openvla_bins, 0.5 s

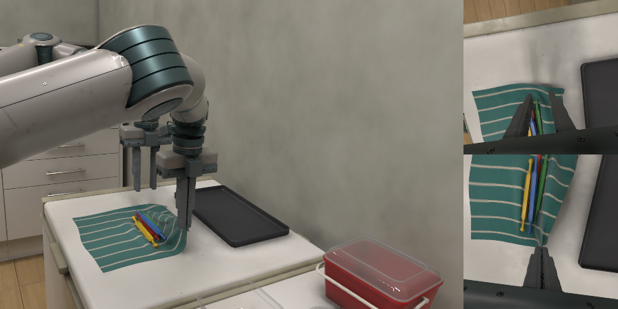R -108 152 921, -7 96 28, 84 -9 53, 2. L -238 85 1115, -8 96 27, 85 -8 52, 34. Base. Camera 483, 8 -96 -28

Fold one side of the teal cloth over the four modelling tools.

96 151 115 128 129 127 0 97 152 116 128 128 128 67 128 128 128
